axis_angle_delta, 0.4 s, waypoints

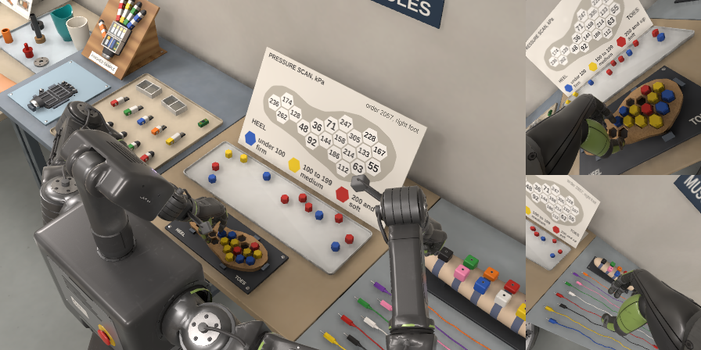R 422 -332 359, -18 3 -98, 98 -2 -18, 38, tips 15 21 124, 24 73 125, 6 73 125, -10 40 66, -21 39 59. L 371 189 45, 2 0 -100, -100 -2 -2, 17, tips 15 -23 125, 15 -67 124, 6 -44 74, -10 -40 66, -21 -39 60. Base. Camera -285 -708 1373, 48 51 -71, 70 -71 -4

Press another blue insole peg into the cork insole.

right position: 0.2 0.0 0.0; gripper: 3.8; thumb: 0.0 0.0 0.0; index: 0.0 0.1 0.0; middle: 0.0 0.0 0.0; ring: 0.0 0.0 0.0; little: 0.0 0.0 0.0
left position: 0.3 0.0 0.9; rotation: 0.06 0.80 0.60 1.6; gripper: 2.2; thumb: 0.0 0.0 0.0; index: -0.1 -1.0 0.3; middle: 0.0 0.0 0.0; ring: 0.0 0.0 0.0; little: 0.0 0.0 0.0
base: 0.0 0.0 0.0
